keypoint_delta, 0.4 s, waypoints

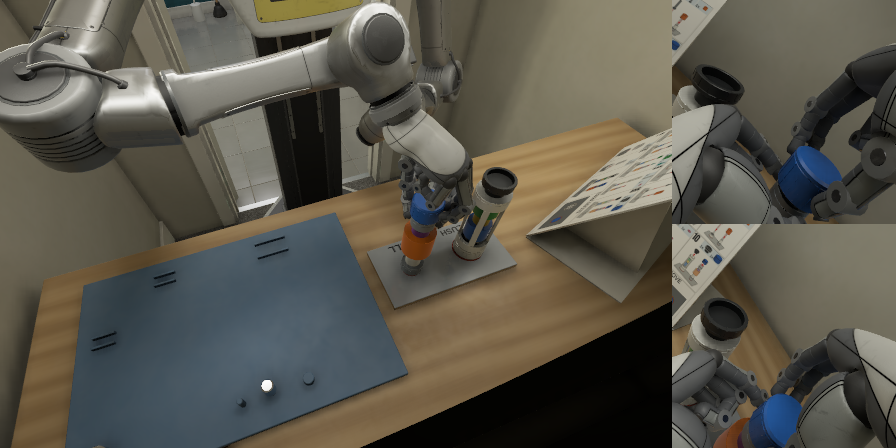R 125 396 347, 0 100 0, 79 0 -61, 45, tips 14 20 134, 28 80 135, 7 83 135, -11 47 60. L 127 434 351, -36 36 -86, -92 0 39, 19, tips 15 -26 134, 16 -75 135, 7 -49 68, -11 -47 60. Base. Camera 600, -3 79 61, 100 3 0

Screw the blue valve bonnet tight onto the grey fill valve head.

R500499500492500505508500492t499494500i498506500m500504500r500498508 L499500501515501493487501505t501478494i503525492m500501501r500501500 B500501500
